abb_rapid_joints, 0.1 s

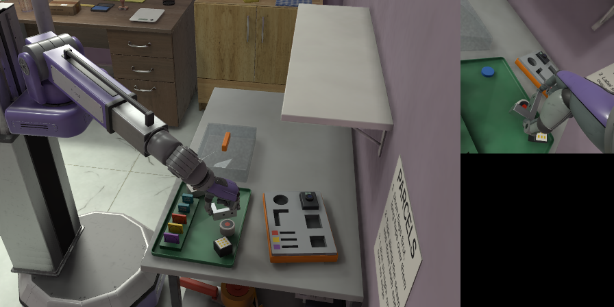R joints 36 81 121 35 -64 -69, 628 -291 95, 0 1 -100, 93 38 0, 36, tips 15 8 122, 16 86 123, 7 32 70, -8 29 64, -17 31 57. Torso joints 650. Base. Camera 768 -1238 997, -10 80 -59, 99 13 0
MoveAbsJ [35.9,80.9,120.8,34.8,-64.1,-68.7], vmax, fine, tool0;
g_MoveTo 36.0;
Set_thumb [15.0,8.3,122.1];
Set_index [15.5,86.1,122.5];
Set_middle [6.8,32.5,69.5];
Set_ring [-7.6,28.9,64.2];
Set_little [-17.0,31.0,56.7];
Set_torso [650.4];
Set_base [0.0,0.0,0.0];

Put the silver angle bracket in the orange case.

MoveAbsJ [33.7,80.9,111.3,30.8,-57.3,-56.6], vmax, fine, tool0;
g_MoveTo 20.5;
Set_thumb [16.0,31.5,119.1];
Set_index [17.0,63.3,121.5];
Set_middle [6.8,32.7,69.3];
Set_ring [-7.9,29.1,62.8];
Set_little [-16.5,31.0,57.4];
